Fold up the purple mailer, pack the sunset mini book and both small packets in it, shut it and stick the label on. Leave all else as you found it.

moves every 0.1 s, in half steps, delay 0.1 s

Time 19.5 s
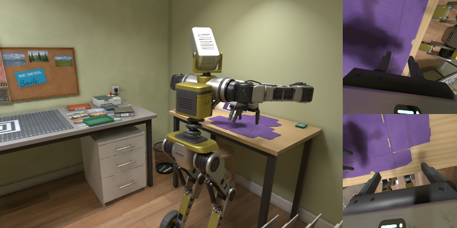C516 R622606571514598510559499419110e663549513 L608618613463589474428455448042e558565644

L497504499504500494540
L494512496511500484540
L489516493517500475540
L489516493518500473528
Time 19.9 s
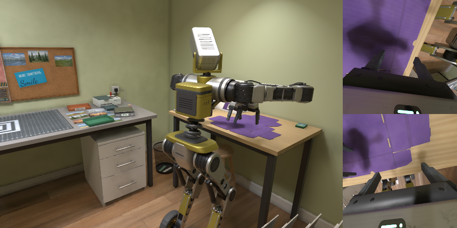C516 R622606571514598510559499419110e663549513 L608620612470593479425463446083e556566645

L491518492519500475500
L491518492519500475500
L489518493519500475500
L489518493517500475500
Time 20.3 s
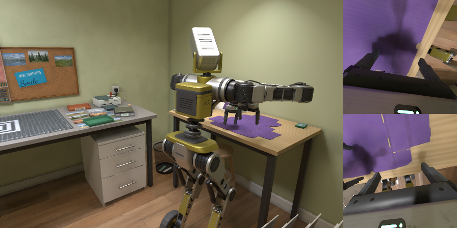C516 R622606571514598510559499419110e663549513 L605624611489599492420487442107e549566650

L494520494513498483500
L497524497508500491500
L499528498
L498530501
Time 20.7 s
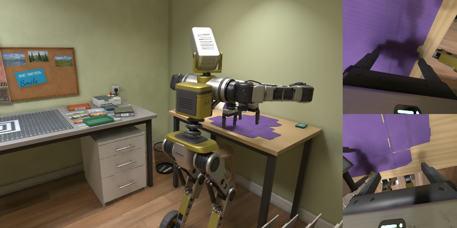C516 R622606571514598510559499419110e663549513 L604628610500600501419501441107e546568651

L498524501
L498524501
hold
hold
L501524502499500503496
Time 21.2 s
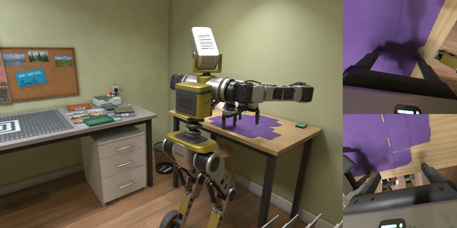C516 R622606571515598510559499419110e663549513 L604629610502600501419502441106e545569651

hold
L501524502497500503496
hold
L501524502497500503496
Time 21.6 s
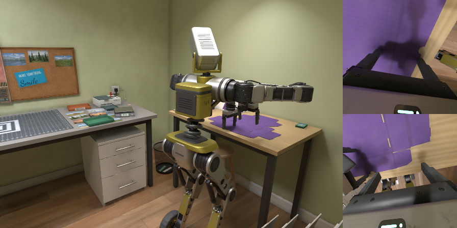C516 R622606571515598510559499419110e663549513 L604629610502600501419502441102e545569651

hold
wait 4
L501524502492500509500
L500522500489500516500
L498518501482500523496
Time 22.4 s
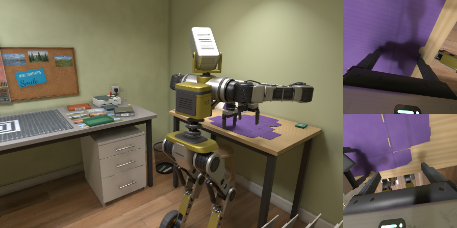C516 R622605571515598510559499419110e663549513 L605629610501600500419501441101e545569651

L499516503480500528500e520500489
L501514502479500530500
L501512504477500531500
L501510504475500532496
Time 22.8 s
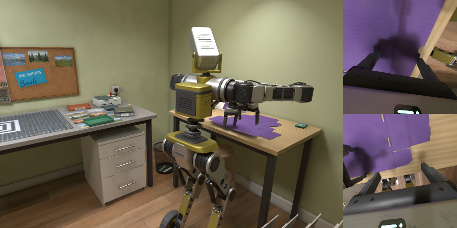C516 R622605571515598510559499419110e663549513 L605627610488599491420485442099e548567650

L501508504475500534500
L499506503478500535496
L501504504477500533500
L499500503475500534496
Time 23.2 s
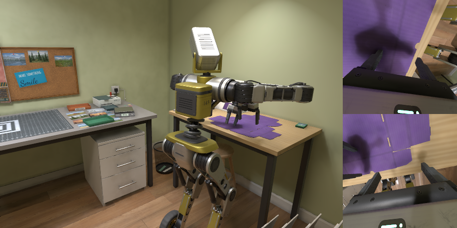C516 R622606571514598510559499419110e663549513 L607624611470593478425463445090e554567646

L501502502479500530500
L496504499486500522496
L496506499492500509500
L496490501503500495496
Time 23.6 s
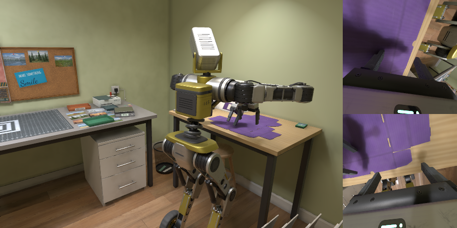C516 R622606571514598510559499419110e663549513 L608622612457585469432447450081e561568641

L501474502510500486500
L503472501509500489496
L503488501503500495500
L501498502500500500496
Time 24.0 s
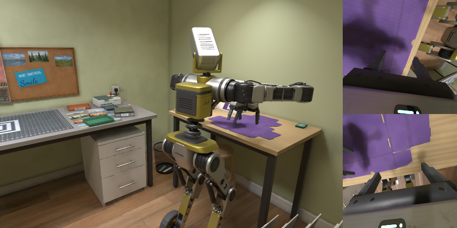C516 R622605571514598510559499419110e663549513 L608618612463589473428455447073e558566644

L500500500
L499500498500500500496
hold
L500502500500500500496
